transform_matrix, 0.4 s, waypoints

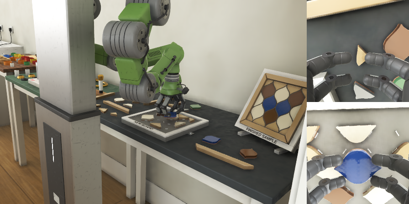R 302 -105 53, 1 0 -100, -100 -1 -1, 38, tips 19 -28 131, 18 27 131, -18 26 131, -18 -27 131. L 507 87 36, 0 0 -100, 98 -21 0, 16, tips 18 17 131, 18 -16 130, -18 -16 130, -18 16 130. Base. Camera -559 -920 463, 65 70 -29, 74 -68 3
right matrix: 0.011 -1.000 0.006 0.302 -1.000 -0.011 -0.001 -0.105 0.001 -0.006 -1.000 0.053; gripper: 0.038; thumb: 0.019 -0.028 0.131; index: 0.018 0.027 0.131; middle: -0.018 0.026 0.131; ring: -0.018 -0.027 0.131
left matrix: 0.209 0.978 -0.002 0.507 0.978 -0.209 -0.001 0.087 -0.001 -0.002 -1.000 0.036; gripper: 0.016; thumb: 0.018 0.017 0.131; index: 0.018 -0.016 0.130; middle: -0.018 -0.016 0.130; ring: -0.018 0.016 0.130
base: 0.000 0.000 0.000

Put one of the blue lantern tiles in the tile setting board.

right matrix: 0.014 -1.000 -0.002 0.302 -1.000 -0.014 0.005 -0.105 -0.005 0.002 -1.000 0.050; gripper: 0.024; thumb: 0.019 -0.023 0.129; index: 0.018 0.018 0.127; middle: -0.018 0.018 0.127; ring: -0.018 -0.016 0.127
left matrix: 0.222 0.975 -0.003 0.508 0.975 -0.222 -0.001 0.087 -0.001 -0.003 -1.000 0.032; thumb: 0.018 0.016 0.130; index: 0.018 -0.017 0.130
